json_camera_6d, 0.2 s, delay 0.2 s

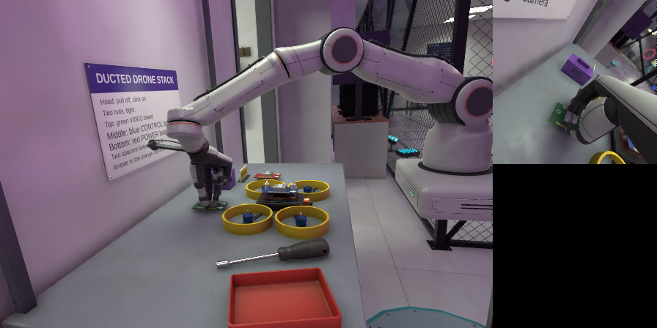R -117 110 919, 8 96 27, 27 -28 92, 25, tips 22 41 176, 34 87 179, 9 88 176, -15 61 79, -31 59 72. Base. Camera 1215, -8 -97 -25
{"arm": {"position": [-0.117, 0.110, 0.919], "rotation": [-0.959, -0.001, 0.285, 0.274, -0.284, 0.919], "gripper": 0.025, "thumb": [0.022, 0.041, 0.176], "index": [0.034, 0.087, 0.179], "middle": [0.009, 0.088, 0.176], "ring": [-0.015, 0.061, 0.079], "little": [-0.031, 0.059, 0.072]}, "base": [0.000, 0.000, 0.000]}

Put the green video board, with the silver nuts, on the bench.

{"arm": {"position": [-0.116, 0.121, 0.922], "rotation": [-0.956, -0.002, 0.293, 0.282, -0.285, 0.916], "gripper": 0.011, "thumb": [0.024, 0.054, 0.173], "index": [0.033, 0.077, 0.176], "middle": [0.008, 0.087, 0.176], "ring": [-0.015, 0.061, 0.079], "little": [-0.030, 0.059, 0.072]}, "base": [0.000, 0.000, 0.000]}
